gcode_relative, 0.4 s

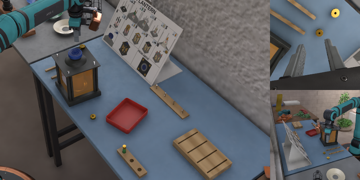R 751 -16 971, 1 0 -100, 90 43 1, 36. Base. Camera -427 -956 2105, 63 33 -70, 50 -86 4

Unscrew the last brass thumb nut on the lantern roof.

G91 G1 X-53.5 Y-56.1 Z56.2 A0.0 B0.3 C-44.7 S36.1
